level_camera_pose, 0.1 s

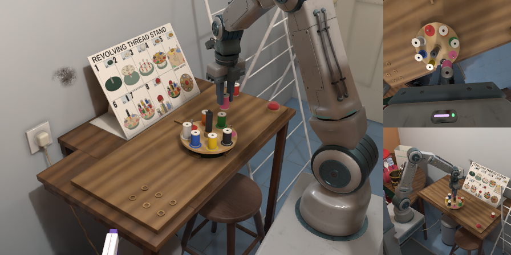R 102 609 1102, 1 100 0, 81 -1 58, 26. Camera 1580, 0 54 84, 100 0 0
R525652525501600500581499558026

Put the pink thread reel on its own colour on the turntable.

R530660527501600500581499558016
